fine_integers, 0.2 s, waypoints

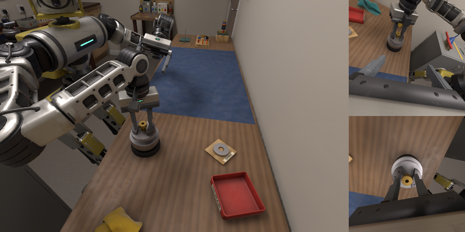R 400 -188 120, 0 0 -100, -84 -54 0, 38. L 344 36 220, -7 -82 -56, -98 -5 20, 110. Base. Camera 602 -555 502, -19 73 -65, 97 26 1
40024,-18836,12043,-27552,15072,-51,3808,34424,3586,21951,17140,-14675,6953,11000,0,0,0

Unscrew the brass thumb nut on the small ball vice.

40036,-18833,12046,-22718,21695,-54,3808,34448,3566,21945,17140,-14675,6953,11000,-4,-3,1
